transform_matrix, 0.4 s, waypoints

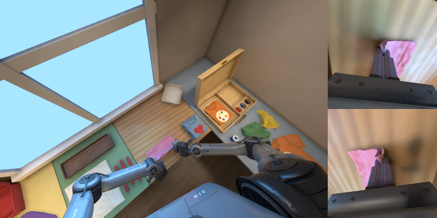R 255 -141 38, 30 9 -95, -92 -26 -31, 2. L 204 50 38, 30 9 -95, 92 25 31, 3. Base. Head -25 67. Camera 213 -24 965, 36 -17 -92, -42 -91 0
right matrix: 0.271 -0.916 0.297 0.255 -0.963 -0.257 0.086 -0.141 -0.003 -0.309 -0.951 0.038; gripper: 0.002
left matrix: -0.268 0.915 0.301 0.204 0.963 0.253 0.088 0.050 0.004 0.313 -0.950 0.038; gripper: 0.003
base: 0.000 0.000 0.000
head: -0.429 1.162

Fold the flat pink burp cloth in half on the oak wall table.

right matrix: 0.264 -0.893 0.365 0.236 -0.964 -0.245 0.099 -0.146 0.001 -0.378 -0.926 0.024; gripper: 0.000
left matrix: -0.268 0.892 0.363 0.185 0.963 0.247 0.105 0.044 0.004 0.378 -0.926 0.024; gripper: 0.000
